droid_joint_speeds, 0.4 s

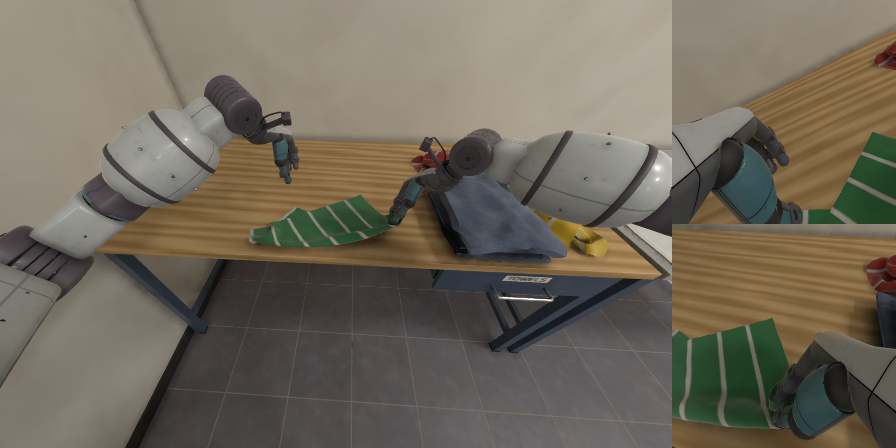R joints 113 53 -88 104 87 -60 64, 725 -123 881, -38 46 -80, 91 2 -42, 0, tips 20 48 153, 30 65 155, 6 60 154. L joints 90 45 -47 105 51 -82 48, 815 197 960, 0 -16 -99, -100 -1 0, 52, tips 21 -22 153, 30 -94 154, 6 -94 154. Torso joints 373. Base. Head 5 45. Camera 236 8 1325, 70 6 -71, 9 -100 0

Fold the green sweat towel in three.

[0.00, 0.00, 0.00, 0.00, 0.00, 0.00, 0.00, 1.00, 0.000, 0.000, 0.000, 0.000, 0.000, 0.000, 0.000, 0.000, 0.000, 0.09, -0.26, -0.12, -0.19, -0.15, -0.03, -0.04, 0.56, 0.000, 0.000, 0.000, 0.000, 0.000, 0.000, 0.000, 0.000, 0.000, 0.000, 0.000, 0.000, 0.000, 0.00, 0.00]
